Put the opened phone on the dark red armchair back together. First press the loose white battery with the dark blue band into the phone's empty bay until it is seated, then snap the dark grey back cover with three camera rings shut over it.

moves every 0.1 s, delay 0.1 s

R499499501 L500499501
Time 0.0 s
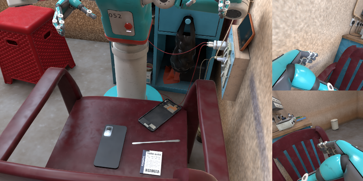C543 R468564374558536427421503439063t510492581i514569582m503570583r492570580l481569568e416567429 L539561383449546427419504559063t510508581i514431582m503430583r492430580l481431568e577581436

Lm500501500
L499499502i499500500m500513499r500507501l500501501
Li497500500m500529490r500528496l501516505
Li496500500m501536475r501542478l504536497
Lm501527472r502534465l505541479
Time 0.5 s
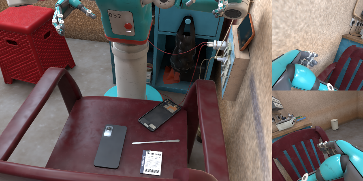C543 R468564374558536427421503439063t510492581i514569582m503570583r492570580l481569568e416567429 L538561383449546427419504559057t510508581i512431582m502452578r492449580l482441572e577581436

Lm501512479r501515471l503526470
Lr500503486l501508475
Lm500501495r500500497l500500490
Lr500500498l500499496
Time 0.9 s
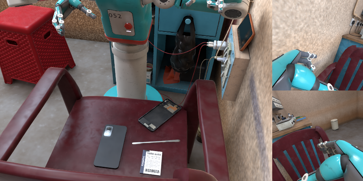C543 R468564374558536427421503439063t510492581i514569582m503570583r492570580l481569568e416567429 L538561383449546427419504559047t510508581i510431582m504471552r493474547l486475542e577581436

L501500500m500500498l500499498
L507501497500498501500
L516503491501495503500r500500499
L526509484503492505500r500500499e497519495
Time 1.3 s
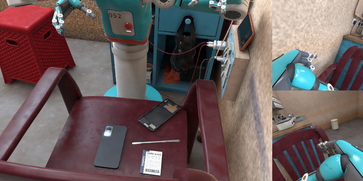C543 R468564374558536427421503439063t510492581i514569582m503570583r492570580l481569568e416567429 L541562381450545426418502557047t510508581i510431582m504471549r493474545l486474540e577582436

L533517478505491507500e493526491
L535528472508491507500r500500499e489531488
L531542467512491505500e484533484
L520554462515494502500e477533478
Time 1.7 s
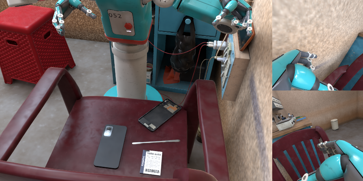C543 R468564374558536427421503439063t510492581i514569582m503570583r492570580l481569568e416567429 L555571370455548425412489546047t510508581i510431582m504471549r493474544l486474539e574592433

L502562458519499499500e470530472
L482564458521505494500e463525467
L462559460521511488500e457518464
L447548465520515483500e454510464
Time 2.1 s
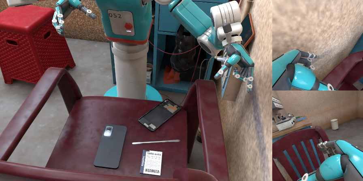C543 R468564374558536427421503439063t510492581i514569582m503570583r492570580l481569568e416567429 L553598353457569442412481543047t510508581i510431582m504471549r493474544l486474539e562605422

L440534471517518479500e453501467
L440520478513519477500e455495472
L446509485508518477500e460492478
R500500502 L455501490505515479500
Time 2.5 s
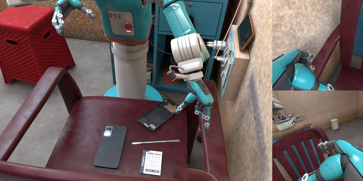C543 R468564374558536427421503439063t510492581i514569582m503570583r492570580l481569568e416567429 L529612342471591470422496562047t510508581i510431582m504471549r493474544l486474539e543607409

L467497494503511484500
L481497498501506490500
L492498500
L498499501500501499500
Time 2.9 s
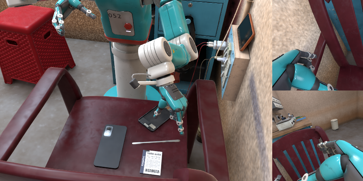C543 R468565374558536427421503439063t510492581i514569582m503570583r492570580l481569568e416567429 L517611340487596476431509572047t510508581i510431582m504471549r493474544l486474539e533603404

hold
hold
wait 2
L501498503
hold
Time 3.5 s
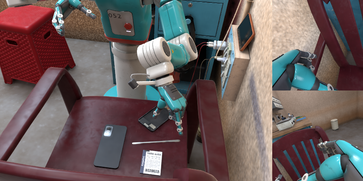C543 R468565374558536427421503439063t510492581i514569582m503570583r492570580l481569568e416567429 L517611339487596476432509572047t510508581i510431582m504471549r493474544l486474539e532603404

hold
hold
R500501501 L500501501e494504500
R500508500e501517495 L500508501e487514500
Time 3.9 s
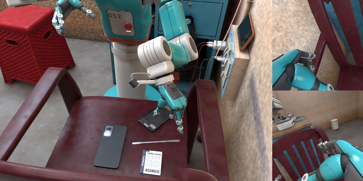C543 R468565374558536427421503439063t510492581i514569582m503570583r492570580l481569568e416567429 L517611340487596476432509572047t510508581i510431582m504471549r493474544l486474539e533603404

R500516500e502530491 L499516501e482525500
R499519500e502533491 L499519501e481529499
R500515502e502527493 L500515502e482525499
Re502516495 Le483514500
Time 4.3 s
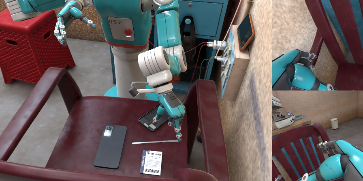C543 R468571373558536427421503439063t510492581i514569582m503570583r492570580l481569568e417577427 L517618340487596477432508572047t510508581i510431582m504471549r493474544l486474539e527612404

hold
R500499502
hold
hold
L499508504500496500500
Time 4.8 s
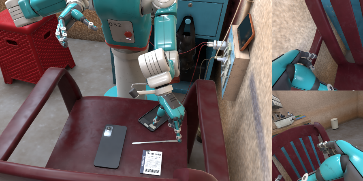C543 R468572374558536427421503439063t510492581i514569582m503570583r492570580l481569568e417580425 L517619340487596476432509572047t510508581i510431582m504471549r493474544l486474539e523616404

L497518507501492500500e500507505
L496527510501488501500
L495533512502486501500
L494536513502484501500
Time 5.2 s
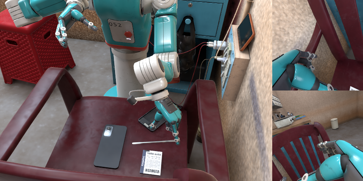C543 R468572374558536427421503439063t510492581i514569582m503570583r492570580l481569568e417580425 L516626342489597476424508565047t510508581i510431582m504471549r493474544l486474539e523619407

L495536512502484501500
L495536512502484501500
L495536512502484501500
L495537512501485501500
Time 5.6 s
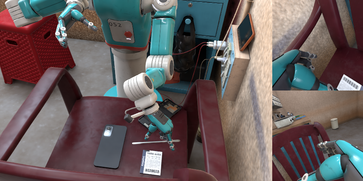C543 R468572374558536427421503439063t510492581i514569582m503570583r492570580l481569568e417580425 L514641347493597477411505546047t510508581i510431582m504471549r493474544l486474539e518625412

L496536511501485501500
L497533510502486501500
L497528508502488502500
L498521506501491501500
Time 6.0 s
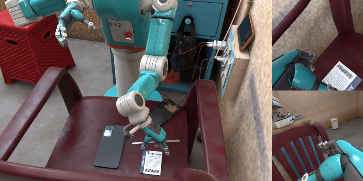C543 R468572374558536427421503439063t510492581i514569582m503570583r492570580l481569568e417580425 L512657351497598478403503525047t510508581i510431582m504471549r493474544l486474539e514626414

L499514504501493500500
L500506503
L500501502500499501500
hold
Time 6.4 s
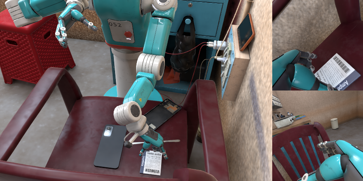C543 R468572374558536427421503439063t510492581i514569582m503570583r492570580l481569568e417580425 L511664352498598480401502515047t510508581i510431582m504471549r493474544l486474539e511625413

hold
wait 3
L501498502
hold
hold
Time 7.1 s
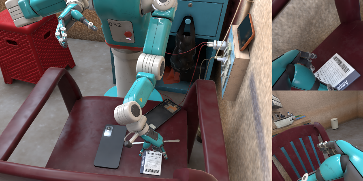C543 R468572374558536427421503439063t510492581i514569582m503570583r492570580l481569568e417580425 L511664352498598479401501515047t510508581i510431582m504471549r493474544l486474539e512625413

hold
L500500502
L500503502
L500504501
L500504501
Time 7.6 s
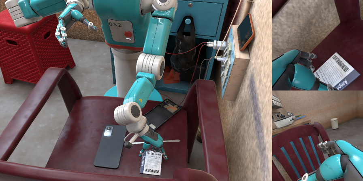C543 R468572374558536427421503439063t510492581i514569582m503570583r492570580l481569568e417580425 L511665352498598479401501515047t510508581i510431582m504471549r493474544l486474539e511625413

L499504502
L499504502
L500504502e502496495
L500505502e503496495
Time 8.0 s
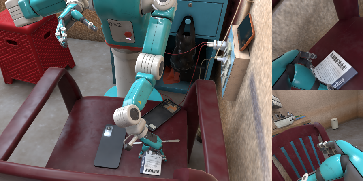C543 R468572374558536427421503439063t510492581i514569582m503570583r492570580l481569568e417580425 L511667352498598479401501515047t510508581i510431582m504471549r493474544l486474539e511624413

L501505503e500496496
L501504502
L501503502
L501503502
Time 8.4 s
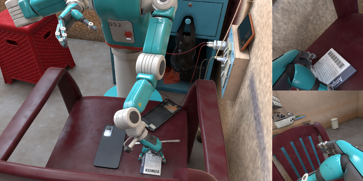C543 R468572374558536427421503439063t510492581i514569582m503570583r492570580l481569568e417580425 L511670352498598480401501515047t510508581i510431582m504471549r493474544l486474539e512623412

L501503502
L500502502
L500502503
L501502503
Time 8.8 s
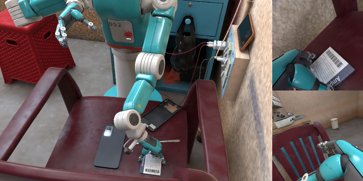C543 R468572374558536427421503439063t510492581i514569582m503570583r492570580l481569568e417580425 L511672352498598479401501515048t510508581i510430582m504471549r493474544l486474539e511622411

L501498502
hold
hold
Lt500499500
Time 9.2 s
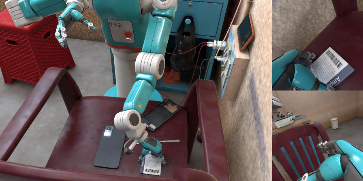C543 R468572374558536427421503439063t510492581i514569582m503570583r492570580l481569568e417580425 L511671352497598480401501515048t510508581i510430582m504471549r493474544l486474539e511622410

hold
Li501500500
L501499503t500498501
Lt501497501
Lt500493502i500502501
Lt500490502i500505502m500500499r500500499l501500499
Lt500491502m500500498r500500498
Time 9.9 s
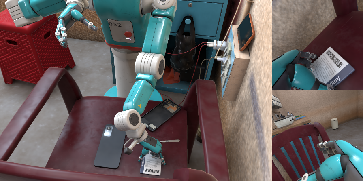C543 R468572374558536427421503439063t510492581i514569582m503570583r492570580l481569568e417580425 L511671352497598479401501515046t510508581i510431582m504471549r493474544l486474539e511622411

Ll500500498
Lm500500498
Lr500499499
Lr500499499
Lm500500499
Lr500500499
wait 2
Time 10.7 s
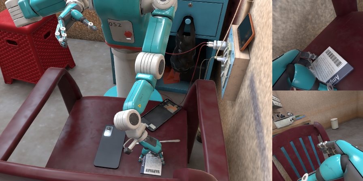C543 R468572374558536427421503439063t510492581i514569582m503570583r492570580l481569568e417580425 L511671352497598479401500515043t510505582i510434583m504471546r493473541l485474537e511622411

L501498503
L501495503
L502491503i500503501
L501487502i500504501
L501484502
